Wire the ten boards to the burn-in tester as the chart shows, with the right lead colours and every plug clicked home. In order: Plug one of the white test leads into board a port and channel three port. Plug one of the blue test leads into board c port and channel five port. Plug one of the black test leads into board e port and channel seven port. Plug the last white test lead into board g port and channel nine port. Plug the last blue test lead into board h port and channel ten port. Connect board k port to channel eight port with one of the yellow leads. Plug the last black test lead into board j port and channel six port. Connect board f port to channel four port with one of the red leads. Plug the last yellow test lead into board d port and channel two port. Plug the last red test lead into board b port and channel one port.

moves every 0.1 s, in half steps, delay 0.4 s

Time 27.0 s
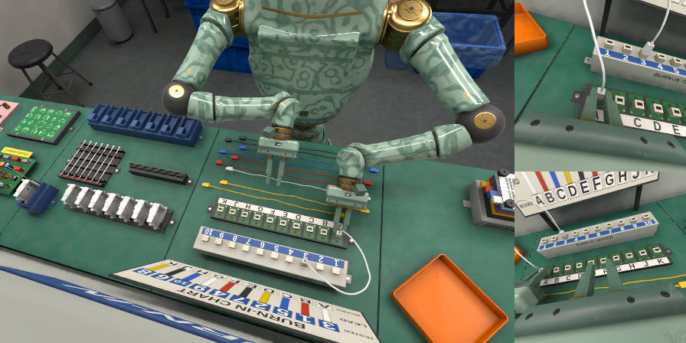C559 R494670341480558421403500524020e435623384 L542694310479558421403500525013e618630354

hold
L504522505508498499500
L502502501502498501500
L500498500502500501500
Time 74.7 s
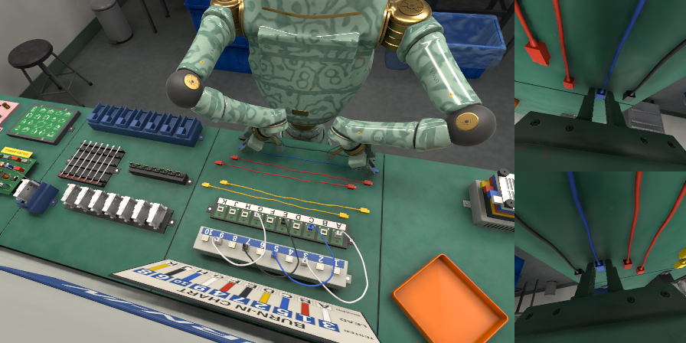C559 R467701398443581515473500404019e443610378 L580701367557581485525500597020e605621346

R500500500
hold
R504488498498502499500 L493490500499498502500
R509466494495504497500 L484470499498496506500
R513448485484514489500 L468454487490486518500
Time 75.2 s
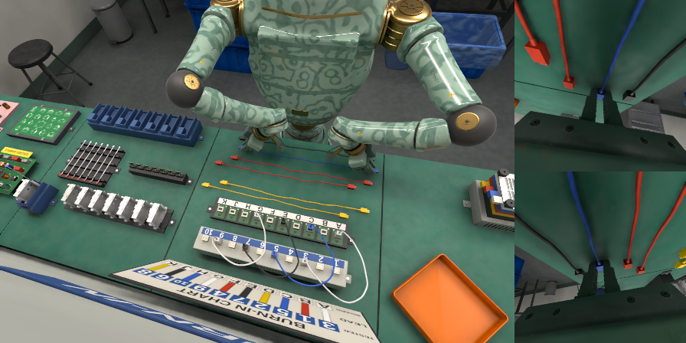C559 R467701398443581515473500404012e443610378 L580701367557581485525500597013e605621347

R513438470468528480500e450438523 L446446472482472533500
R510438458457536475500e434438535 L433444463475464543500
R506446450452538474500e435454540 L433444463472462547500
R500456444452538474500e436464543 L436448465471462548500
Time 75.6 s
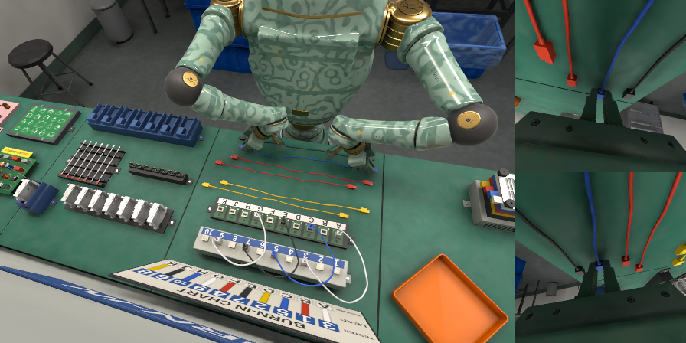C559 R468696397446583514471497404012e441603379 L578697366554583485523503597012e605617346

R495462441453538472500e435476547 L434452469473462549500
R488470440453538472500e433494551 L429456470474462548500
R480474437453538472500 L421462467474462548500
R474480436452538474500 L414470466471462548500
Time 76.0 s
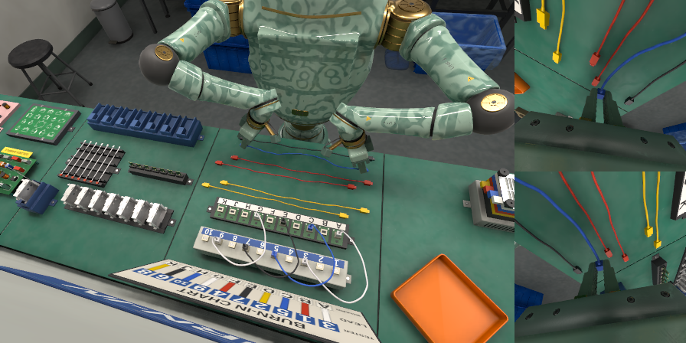C559 R470684387464593497445476420012e427592387 L564685358530593479492524597012e612609347

R471488433452538474500 L409476466471462548500
R468494431452538474500 L406482466473464549500
R465500432452538474500 L408488467473464549500
R469502437451538473500 L417488472471462548500
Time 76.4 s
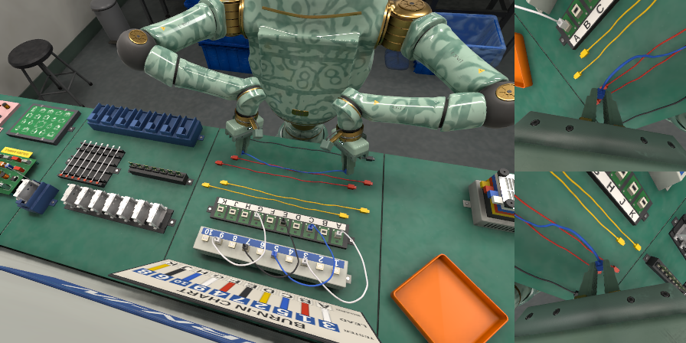C559 R468678376478594475422468446012e416592396 L550677352508594467459533585012e612607347

R471502443451538473500 L430488478472462547500
R471500448453538472500 L437490483472462547500
R472498449453538472500 L438490481471462548500
R471498433462530478500e503536500 L435492474478470538500
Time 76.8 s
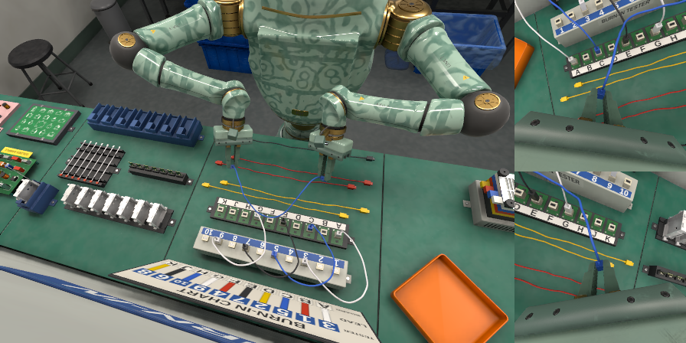C559 R461677361485585449405472483012e406600406 L530673344488584448426528562012e601611344

R468502407478516490500e515506479 L432494465488486521500
R468504385e520490468 L446496462495496507500
R470504379e529488459 L471498472
R474504391e531492459 L491500484
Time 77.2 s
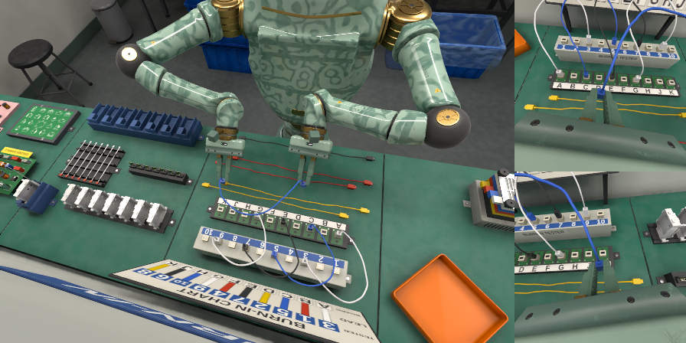C559 R455677349482565427402493518012e402612411 L515670339480565427406507532012e587619343

R479502412e526490467 L499500492
R484502433
R490502452 L500500500
R495500469
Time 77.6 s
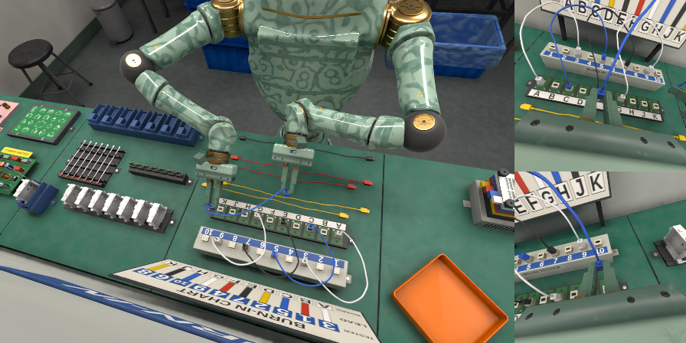C559 R447678325479559422403500526012e406612405 L504669332479559422403500525012e579621344

R498500489
hold
hold
hold
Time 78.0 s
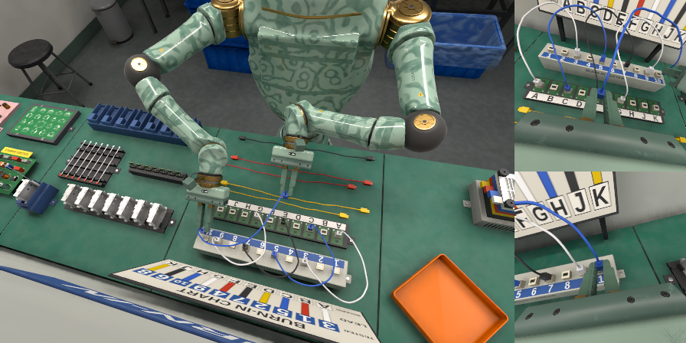C559 R443679310479559422403500526012e411611399 L504670331479559422403500526012e579621344

hold
hold
R502506501
R502512501
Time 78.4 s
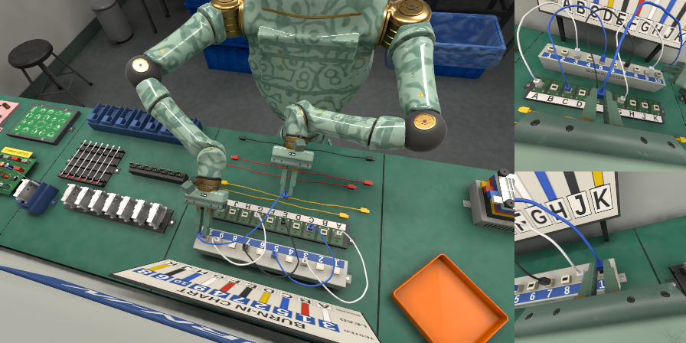C559 R443679308479559422403500526012e412611398 L504670331479559422403500526012e579621344

R502516501
R502516501
R500520503
R498526503501500498500e505508496
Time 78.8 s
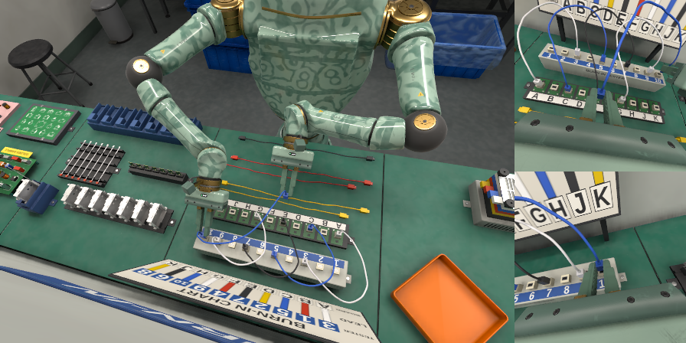C559 R443680308479559422403500526012e412612398 L504670331479559422403500526012e579621344

R498538503507500497500
R497540505511500498500
R497544505512502496500
L496502495500500500500
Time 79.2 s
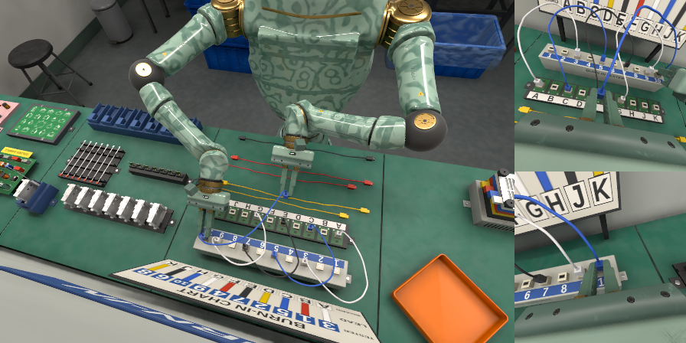C559 R443683308479558421403500525012e413615398 L504669331479559422403500526012e579621344

hold
hold
R498522503507500497500
R502502501501500498500
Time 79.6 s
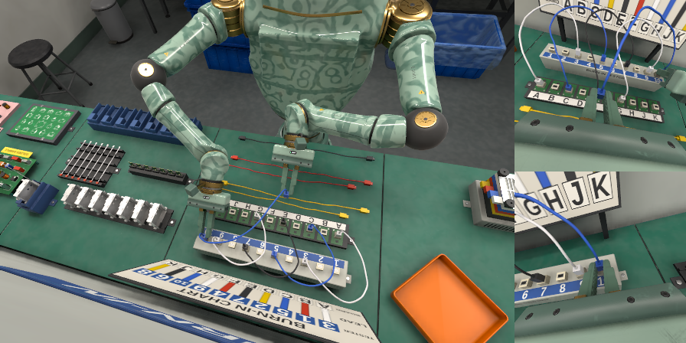C559 R443683308479558421403500526012e413615398 L504669332479559422403500526012e579621344

R502498501500500500500
R502498501500500500510
R500498500500500500508
hold
hold
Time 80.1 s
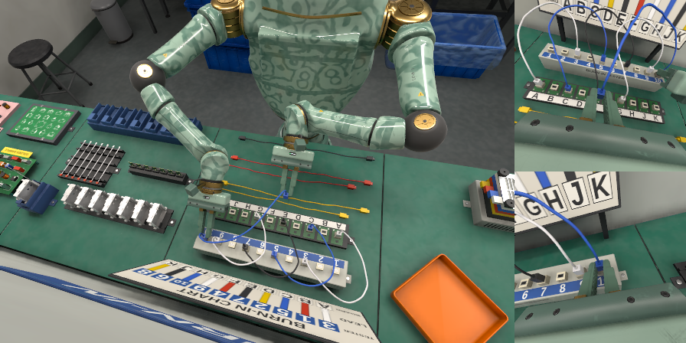C559 R443683308479557421403500526012e413615398 L504670331479559422403500526012e579621344

R501498506
R507488525 L502500501
R513480548e482488519
R519476577e471486531
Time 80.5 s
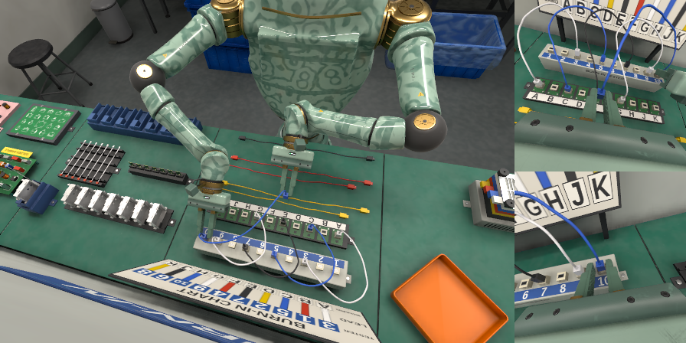C559 R443683308479557421403500526020e413615398 L504669331479559422403500526012e579621344

R525478600e468496539
R529482613e467504543
R525486615e470508543 L494500501
R506484614e465508556 L478506507
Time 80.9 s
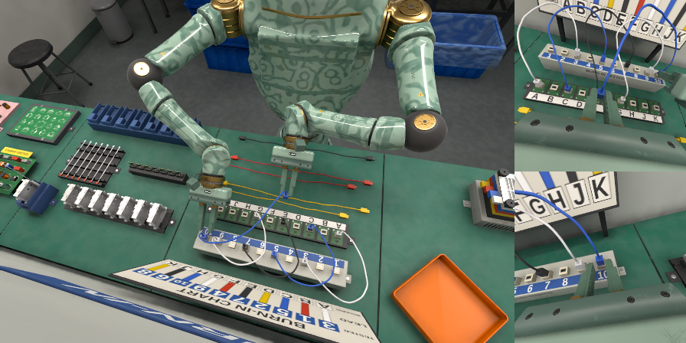C559 R445681313479558421403500526020e410614400 L504670331479559422403500526012e579621344

R480476606e457496575 L456512513
R442466579e451478602 L427520520
R412460553e452470628 L409528522
R400458535e461470639 L402538514
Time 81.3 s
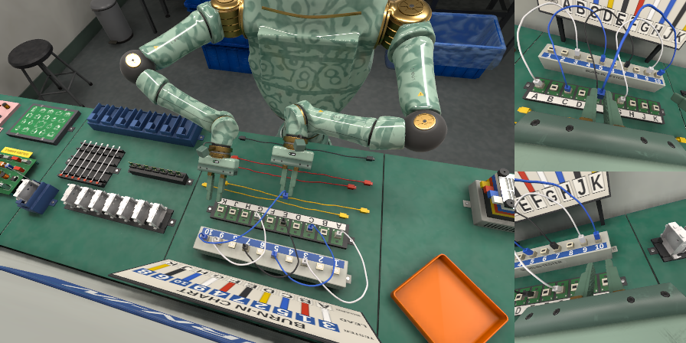C559 R450677337479557421403500525020e403614410 L504670331479559422403500526012e579621344

R405458524e476486635 L404548504
R431468515499500502500 L426550487
R459480510 L451546476
R484490506 L473538472
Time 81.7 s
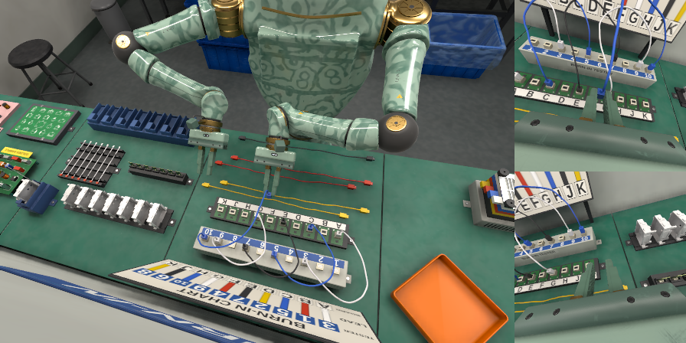C559 R439670354479558421403500526020e393610431 L489674334480559422403500525012e564625347

R495494504 L487528476
L496516488
L500504497
hold
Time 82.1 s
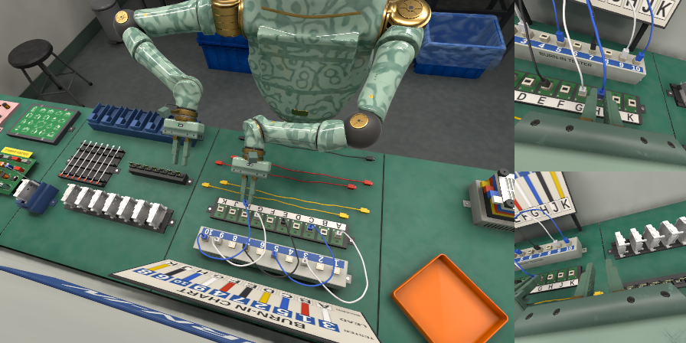C559 R424663358479557421403500525020e390608453 L473685332480559422403501525012e550630355

hold
L503506500
L503514500500498500500
L501518498
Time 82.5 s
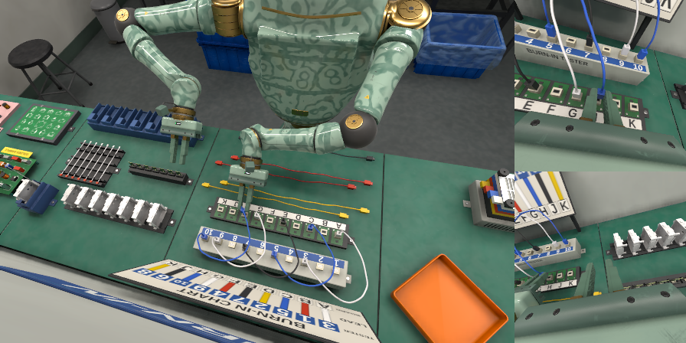C559 R423663358479557421403500526020e390608454 L471688329479559422403500526012e549631356

L500516500
L502518501
L503522500503500500500
L503528500507500497500e496502502
L504532501508500496500
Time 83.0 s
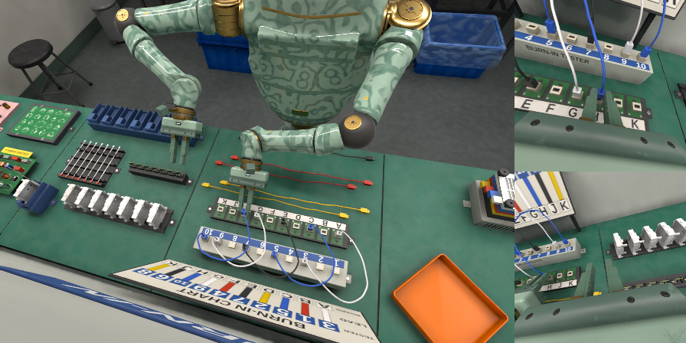C559 R423663358479557421403500526020e390608454 L472691328480559422403500525012e548633357

L504532501510500497500
hold
hold
hold
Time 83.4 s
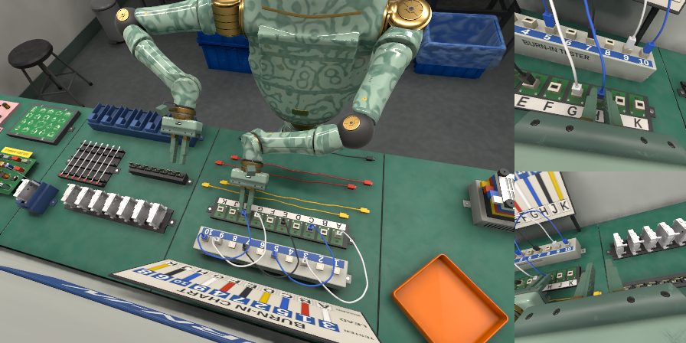C559 R423662359479557421403500526020e390608454 L472693328479558421403500525012e548634357

L503516500506500499500
L500500500500500500500
L500498500
L500496500500500500510
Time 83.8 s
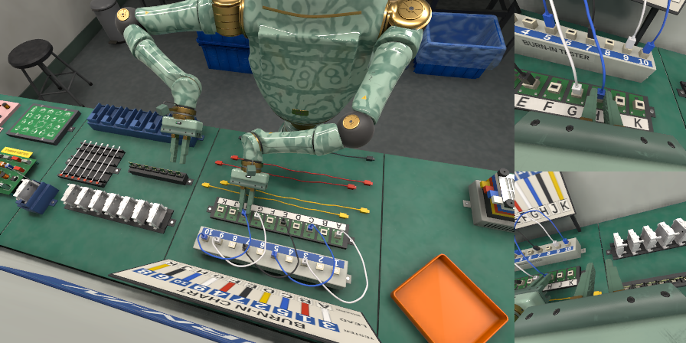C559 R423663359479557421403500526020e390608454 L472693328479558421403500525012e548634357

L500496500500500500508
L502496504
R503502500506494502500 L510486517
R507502500514488508500 L521474532e515490489
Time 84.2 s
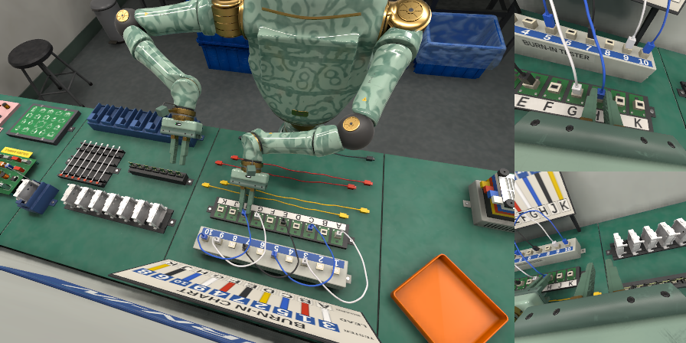C559 R423663358479557421403500526020e390609454 L472693328479558421403500525018e548634357

R512502501527480517500 L535468534503504495500
R514506500538470522500 L547470528506508487500
R514510500543466525500 L555472519513518475500
R514510500542466524500 L560476512521528463500
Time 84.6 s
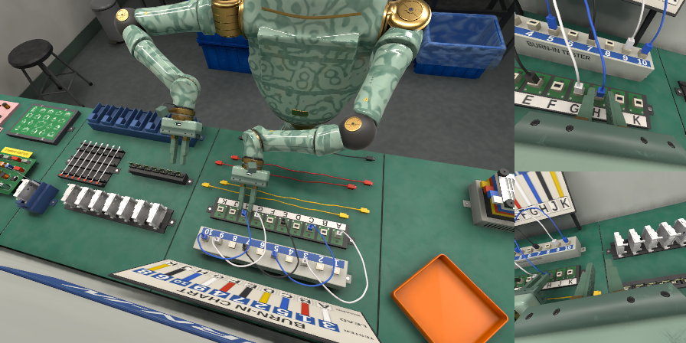C559 R423663358480560422403498523020e390608454 L473691331479558421403500525020e549634356

R513512502542468524500 L569478507524536456500
R513514502540470523505 L573482500525536454505e563440469
R513518502540470523500 L582484494527536455500e563444476
R513520502538470522500 L587484490527536455500
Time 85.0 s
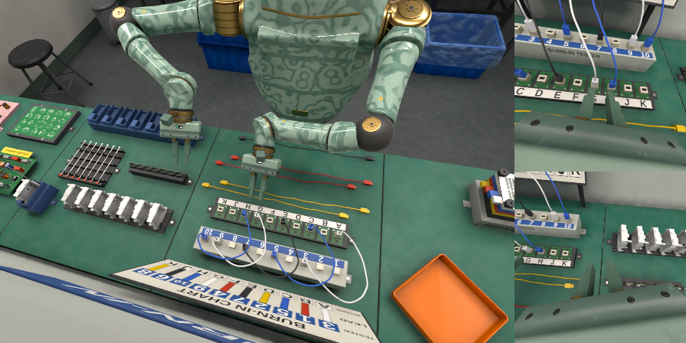C559 R426665358485579440403477493020e390603446 L485684337480569430409513539020e560626349

R514520500538470522500 L596486484528536453500
R514522500540470523500e531472421 L601488481526536452500
R513526502540470523500e536474420 L600492479526536452500
R513528502538470522500 L597496480528536453500
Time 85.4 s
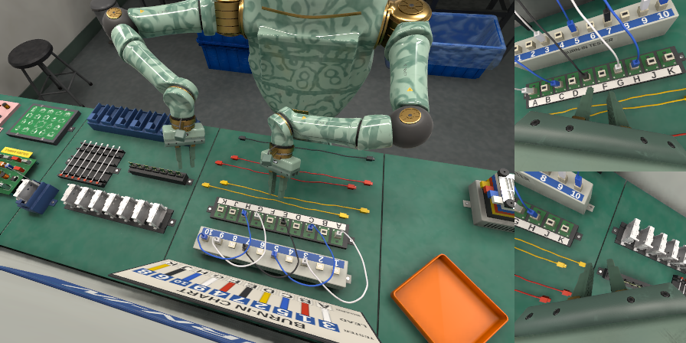C559 R429668359483590459411468467025e392599436 L499681336487584447427528562025e571617344

R512528501538470522500 L589502481527536455500
R512530501538470522500 L580508483525536454500
R510532502538470522500 L572512484526536452500
R509534501538470522500e553520432 L564518486526536452500
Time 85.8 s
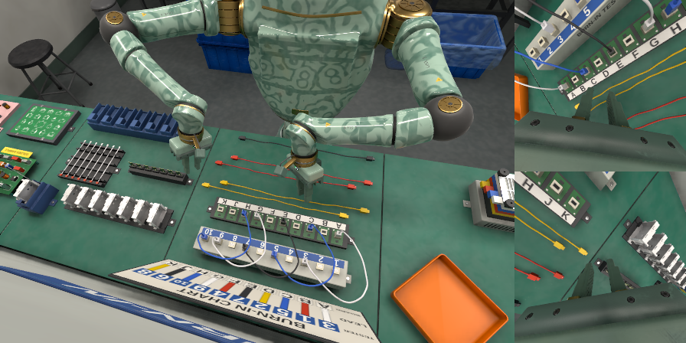C559 R432674359472595484431469435025e401592415 L523679332509594468463533587025e587608343

R509534501538470522500e550534440 L552524488525536454500
R509538501537470521500e552540443 L546530490525536454500
R508542503529476518500e547538454 L536536494522530462500
R505546503522482513500 L528544495516524470500
